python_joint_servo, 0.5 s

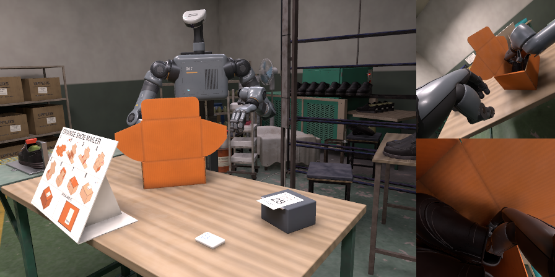R joints 9 31 -38 99 -23 -72 53, 574 -254 838, 15 -41 -90, 96 -13 23, 0, tips 16 39 123, 24 53 124, 6 53 124, -13 49 120. L joints -4 33 -20 137 37 -59 -3, 478 100 966, 24 -24 -94, -68 64 -35, 30, tips 17 -24 123, 26 -70 124, 6 -70 124, -15 -70 121. Torso joints 696. Base. Camera 1892 -252 1239, -97 15 -21, 16 99 -4
right.servo_j([0.164, 0.537, -0.655, 1.728, -0.410, -1.252, 0.920])
right.gripper.move(0.000)
right.move_thumb(0.016, 0.039, 0.123)
right.move_index(0.024, 0.053, 0.124)
right.move_middle(0.006, 0.053, 0.124)
right.move_ring(-0.013, 0.049, 0.120)
left.servo_j([-0.073, 0.578, -0.348, 2.386, 0.640, -1.024, -0.058])
left.gripper.move(0.030)
left.move_thumb(0.017, -0.024, 0.123)
left.move_index(0.026, -0.070, 0.124)
left.move_middle(0.006, -0.070, 0.124)
left.move_ring(-0.015, -0.070, 0.121)
torso.move(0.696)
base.move(0.000, 0.000, 0.000)

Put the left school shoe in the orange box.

right.servo_j([0.164, 0.536, -0.656, 1.728, -0.411, -1.253, 0.921])
right.gripper.move(0.009)
right.move_thumb(0.016, 0.032, 0.123)
right.move_index(0.025, 0.061, 0.124)
right.move_middle(0.006, 0.061, 0.123)
right.move_ring(-0.013, 0.059, 0.121)
left.move_ring(-0.015, -0.069, 0.120)
